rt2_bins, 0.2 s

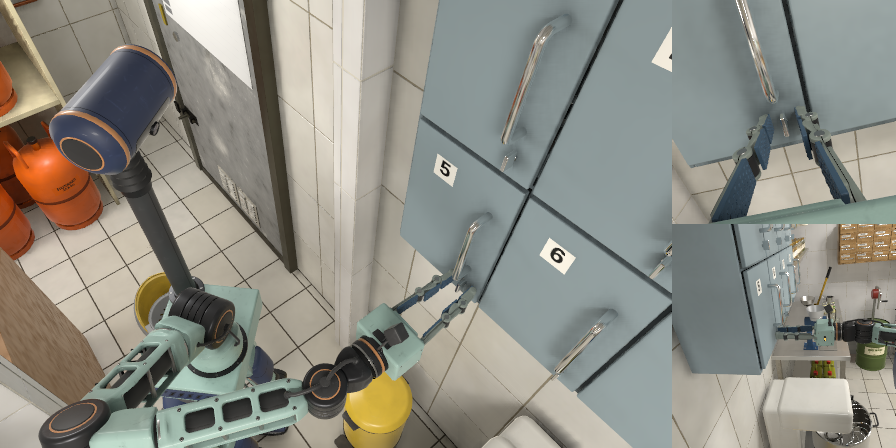R 519 1 1426, 71 71 0, 71 -71 0, 32. Camera 365 -442 2151, -7 61 -79, 99 11 0

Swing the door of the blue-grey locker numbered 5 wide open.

0 124 125 147 127 131 125 196
